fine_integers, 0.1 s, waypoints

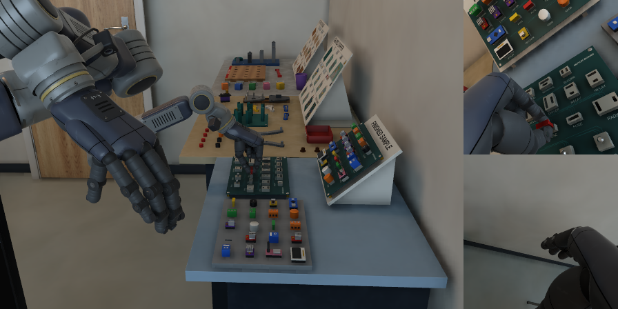R 369 -291 1098, 0 0 -100, 94 -34 0, 96, tips 15 -12 123, 21 106 124, 4 106 125, -13 107 122, -28 104 102. L 457 406 833, 7 2 -100, -99 -15 -7, 0, tips 15 -40 123, 16 -53 125, 6 -45 63, -10 -43 56, -22 -42 51. Base. Camera 546 -759 1355, -11 92 -38, 99 11 -3
36926,-29132,109826,-25737,-18016,33,9600,1496,-1204,12306,2110,10565,12424,395,10633,12532,-1254,10668,12163,-2814,10436,10223,45688,40571,83344,-23417,20034,-562,0,1520,-3966,12328,1633,-5333,12537,647,-4476,6316,-994,-4279,5610,-2210,-4158,5089,0,0,0

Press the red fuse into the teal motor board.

36929,-29057,109857,-25737,-18016,41,9600,1492,-1200,12307,2112,10562,12425,393,10631,12533,-1256,10666,12164,-2816,10434,10224,45603,40607,82187,-23459,20068,-523,0,2018,-6851,10935,2333,-2184,10787,645,-4477,6307,-1015,-4217,5588,-2137,-4112,5082,-34,-17,0
